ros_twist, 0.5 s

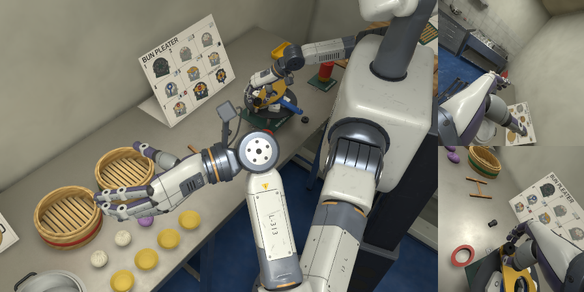R 400 -383 135, 0 0 -100, 95 30 0, 34, tips 15 22 125, 24 71 125, 6 71 125, -10 39 65, -22 40 58. L 437 473 667, 98 -4 -22, -3 -100 4, 96, tips 15 12 123, 21 -106 124, 4 -106 125, -13 -107 122, -28 -104 102. Base. Camera 158 839 1220, 20 -64 -74, -94 -35 4

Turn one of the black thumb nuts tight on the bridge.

right_twist: {linear: {x: -0.001, y: -0.002, z: 0.000}, angular: {x: -0.01, y: 0.00, z: 1.22}}
right_gripper: {position: 0.034}
right_thumb: {thumb_x: 0.000, thumb_y: 0.000, thumb_z: 0.000}
right_index: {index_x: 0.000, index_y: 0.000, index_z: 0.000}
right_middle: {middle_x: 0.000, middle_y: 0.000, middle_z: 0.000}
right_ring: {ring_x: 0.000, ring_y: 0.002, ring_z: 0.000}
right_little: {little_x: 0.001, little_y: -0.002, little_z: 0.003}
left_twist: {linear: {x: 0.000, y: 0.000, z: 0.000}, angular: {x: 0.00, y: 0.00, z: 0.00}}
left_gripper: {position: 0.096}
left_thumb: {thumb_x: 0.000, thumb_y: 0.000, thumb_z: 0.000}
left_index: {index_x: 0.000, index_y: 0.000, index_z: 0.000}
left_middle: {middle_x: 0.000, middle_y: 0.000, middle_z: 0.000}
left_ring: {ring_x: 0.000, ring_y: 0.000, ring_z: 0.000}
left_little: {little_x: 0.000, little_y: 0.000, little_z: 0.000}
cmd_vel: {linear: {x: 0.000, y: 0.000}, angular: {z: 0.000}}
